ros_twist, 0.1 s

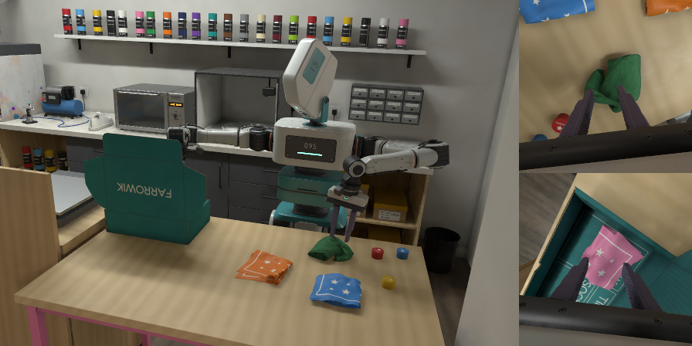R 398 -457 126, -1 1 -100, 90 43 -1, 62. L 414 165 88, -2 -8 -100, -24 -97 8, 43. Base. Camera 1767 224 747, -92 -24 -32, -27 96 4

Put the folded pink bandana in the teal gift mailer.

right_twist: {linear: {x: 0.012, y: -0.045, z: -0.014}, angular: {x: 0.01, y: 0.00, z: 0.58}}
right_gripper: {position: 0.062}
left_twist: {linear: {x: 0.000, y: 0.000, z: 0.000}, angular: {x: 0.00, y: 0.00, z: 0.00}}
left_gripper: {position: 0.043}
cmd_vel: {linear: {x: 0.000, y: 0.000}, angular: {z: 0.00}}
